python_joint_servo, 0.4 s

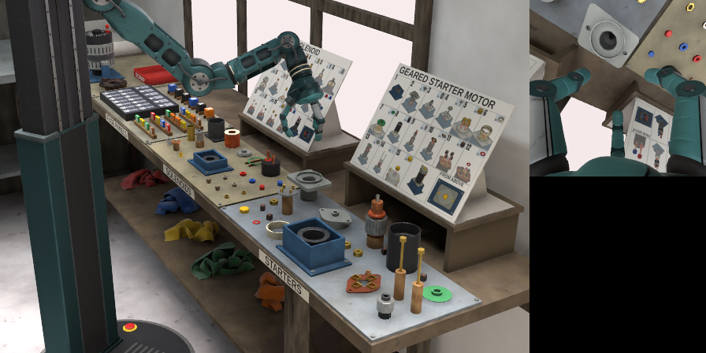R joints -39 38 76 -36 -93 -117, 533 291 187, 6 7 -100, -86 52 -1, 84, tips 0 -50 153, 43 25 153, -43 25 153. Torso joints 812. Base. Camera 1397 -1589 951, -43 81 -40, 88 47 0
arm.servo_j([-0.688, 0.664, 1.327, -0.637, -1.623, -2.036])
arm.gripper.move(0.084)
arm.move_thumb(0.000, -0.050, 0.153)
arm.move_index(0.043, 0.025, 0.153)
arm.move_middle(-0.043, 0.025, 0.153)
torso.move(0.812)
base.move(0.000, 0.000, 0.000)

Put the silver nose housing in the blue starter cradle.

arm.servo_j([-0.633, 0.617, 1.399, -0.510, -1.487, -2.345])
arm.move_index(0.044, 0.025, 0.153)
arm.move_middle(-0.044, 0.025, 0.153)
